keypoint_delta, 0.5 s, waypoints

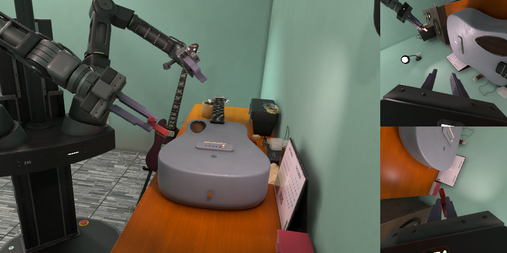R -81 228 636, 87 49 -10, 47 -73 50, 13. L 44 197 1103, 38 22 -90, 51 76 40, 40. Camera 1265, 2 34 94, 100 -4 0

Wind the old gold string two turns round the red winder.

R500500500506491507493510493 L410588622581460563613442571
